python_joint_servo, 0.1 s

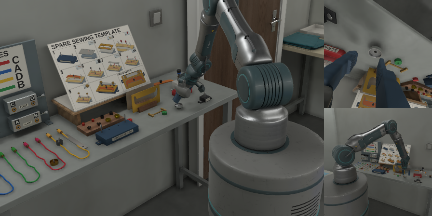R joints 19 59 91 75 21 -111, 715 -140 55, 48 21 -85, -39 92 0, 52. Torso joints 318. Camera -683 747 832, 78 -45 -44, -52 -86 -4
arm.servo_j([0.327, 1.026, 1.580, 1.312, 0.372, -1.939])
arm.gripper.move(0.052)
torso.move(0.318)

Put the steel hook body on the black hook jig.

arm.servo_j([0.323, 1.034, 1.578, 1.327, 0.369, -1.952])
